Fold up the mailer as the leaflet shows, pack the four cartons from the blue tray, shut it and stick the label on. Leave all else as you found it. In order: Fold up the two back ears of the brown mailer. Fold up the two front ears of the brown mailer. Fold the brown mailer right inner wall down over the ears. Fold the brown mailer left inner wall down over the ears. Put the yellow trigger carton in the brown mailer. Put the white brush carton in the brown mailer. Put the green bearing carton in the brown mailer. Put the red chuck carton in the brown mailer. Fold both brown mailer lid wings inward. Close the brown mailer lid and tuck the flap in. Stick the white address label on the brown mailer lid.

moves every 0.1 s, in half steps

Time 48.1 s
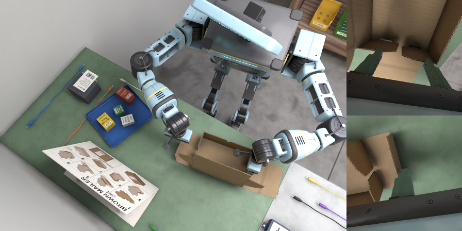C565 R495787350500600500407500537000e457734416 L574789321500600501538499593086e646745345

R538462483500500500520
R537464485
R534470484500500500540
R531478487500500500528
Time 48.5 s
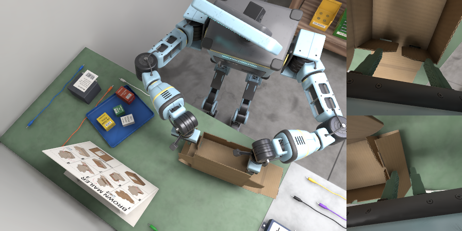C565 R503780347500600500407500537032e463730412 L574789321500600501538499593086e646745345

R531484487500500500538
R531494487e522488486
R531502487500500500526
R528510487
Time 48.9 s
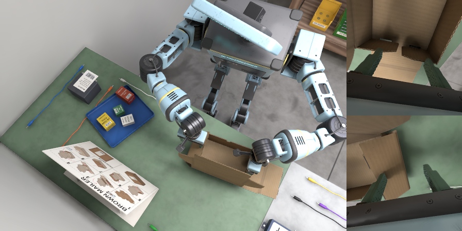C565 R509778344499600500407500537084e468728408 L574789321500600501538499593086e646745345

R527518488500500500506
R525524489
R522528489
R519534489494498502500
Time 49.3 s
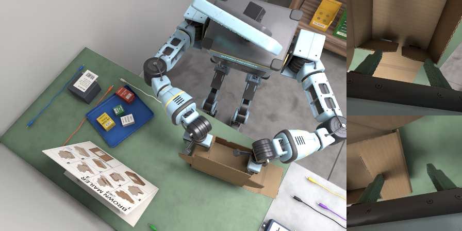C565 R515782342500600500407500538090e472731405 L574789321500600501538499593086e646745345

R515536490485498504500
R506536492477500509500
R498536494473500512486
R496536495469500513500
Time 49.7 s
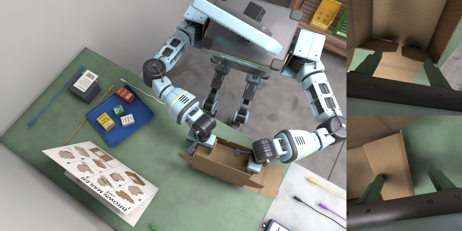C565 R517789340493599484407500537081e469733406 L574789321500600501538499593086e646745345

R498534494466500513476e482498513
R498532494466500513500
R493530495468500514478
R492528496468500514500
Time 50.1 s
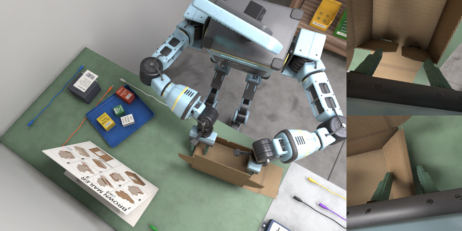C565 R517795339485590460407501537044e466734409 L574789321500600501538499593086e646745345

R490520498472500513476
R492510499484500509500
R493504501494500502482
R494502500500500500500
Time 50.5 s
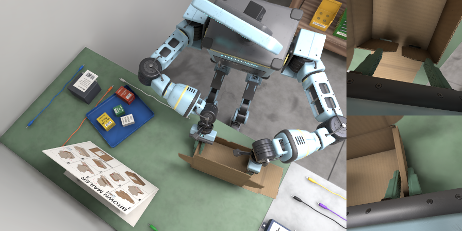C565 R515798339479582447407500537009e464735410 L574789321500600501538499593086e646745345

R500504500
R499506498
R499508498503500500497
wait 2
R500518500
R500530500
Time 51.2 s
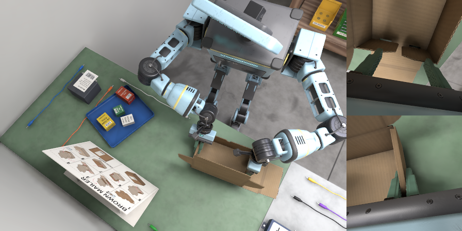C565 R515798339479582447407500537008e464735410 L574789321500600500538500593086e646745345

R500544500
R498556501e503524495 L500520500500500500495
R498562501503498500506e503526495 L500522497
R497558500503498500516e502526496
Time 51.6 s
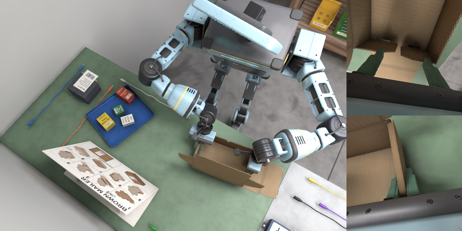C565 R515802340479583447407501537016e464737409 L574789322500600501538499593081e646745345

R499548498e506522495
hold
R496538495497500503500
R495536497497500505500
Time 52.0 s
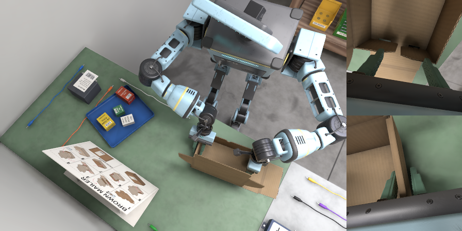C565 R515802340481585450407501537025e465737409 L574789322500600501538499593081e646745345

R489534496499500514500
R485532497501500523500
R487532498500500521500
R490532495
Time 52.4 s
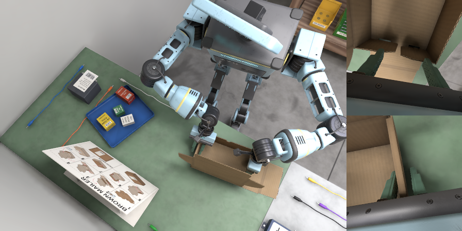C565 R514802341473584453407491537025e467736408 L574789322500600501538499593081e646745345

hold
hold
R495524494 L500504497
R495518494 L502488493497494500460
L512476480497470500460
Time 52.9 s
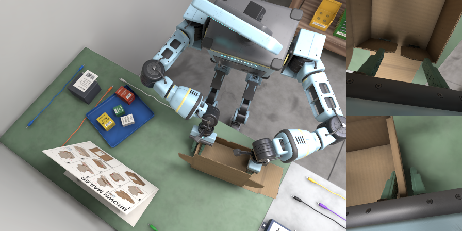C565 R514802341473584453407490537025e467736408 L575788322500600501536499593073e646745345

R495518494 L526474465498446501460
L541490462500434500460
L552504466500430500460
L558512469500428500470e547500512
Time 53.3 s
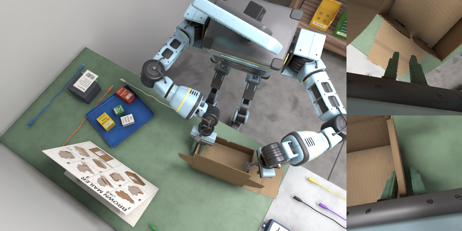C565 R514802340472583452407490537025e467736407 L581784316500600500498500600022e651744346

L562516471500430500500
R495520497 L562520471500430500500
L562526471500430500500
L565534471500430500500
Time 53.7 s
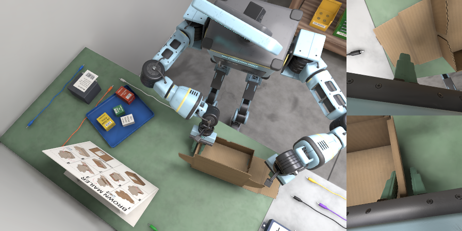C565 R514802340472583452407490537025e467736408 L597789309500600500442500581000e661745349

L566540470500432500500
L566544470500432500500e540510519
L562546471500434500500
L538550480500460500500
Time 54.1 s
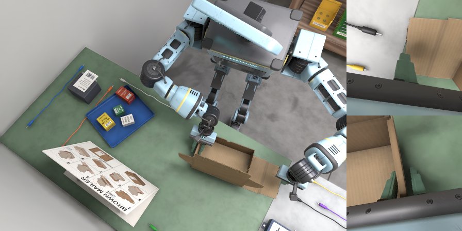C565 R514802340472583452407490537025e467736408 L610796304500600500412500548000e669748353

L513556491500486500500
L499546498
L497532500
L499516498
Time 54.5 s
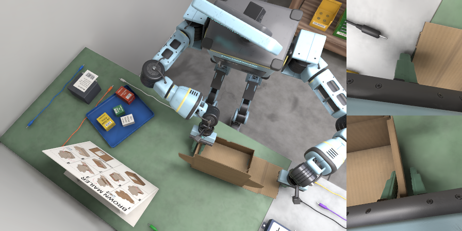C565 R514802340472583452407490537025e467736407 L613807303500600500407500537000e670752353

hold
hold
L493504501
L487502503
L483502504
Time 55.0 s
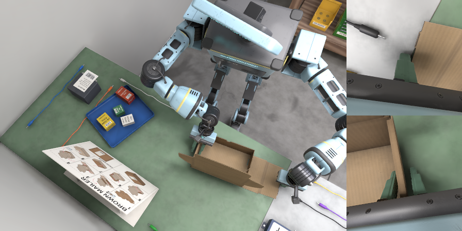C565 R514802340472583452407490537025e467736407 L612807303500600500407500537000e669752353

L484502503
hold
L494500500
L494494500
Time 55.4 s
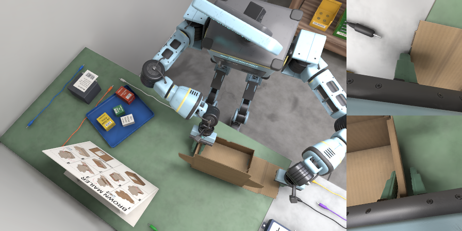C565 R514802340472583452407490537025e467736408 L611806304501600500407501537000e668752353

L493486501
L493478501
L488470502
L483460504
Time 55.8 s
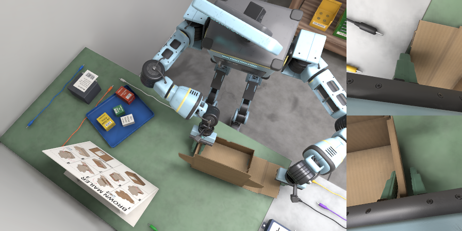C565 R514802340472583452407490537025e467736408 L610801304501600500407501537000e668751353

L477452507e493474495
L468454512e489474493
L468462512e486486493
L499486498
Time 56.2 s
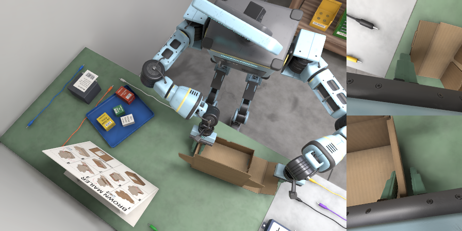C565 R514802340472583452407490537025e467736408 L606792306501600500407501537000e666746351

L534512484
L541552481
L527580485
L510570494
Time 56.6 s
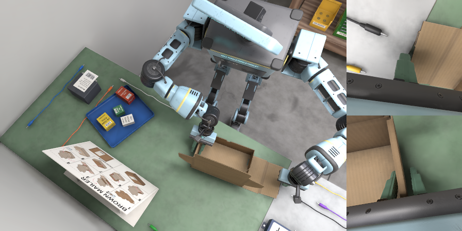C565 R514802340472583452408490537025e467736408 L613804303500600500407500537000e669750353

L500540497
L496518498
hold
hold
L491500502
